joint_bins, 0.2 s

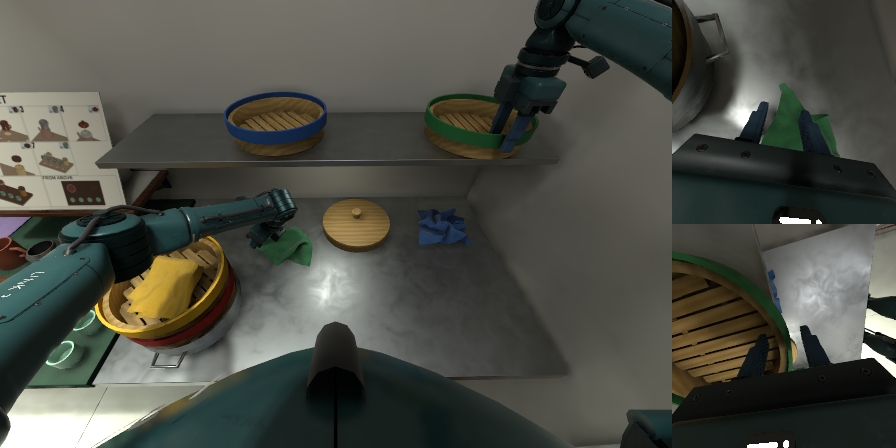R joints 103 38 -91 55 94 -102 -74, 587 -338 369, 0 -1 -100, -100 -1 0, 45. L joints 68 19 -95 62 45 -82 -64, 588 225 59, 25 48 -84, 89 -46 1, 43. Torso joints 483. Base. Head 0 46. Camera 110 0 612, 70 0 -72, 0 -100 0

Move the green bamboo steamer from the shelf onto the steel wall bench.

126 129 128 130 127 130 129 104 128 128 128 128 128 128 128 101 128 128 128 128 128 128
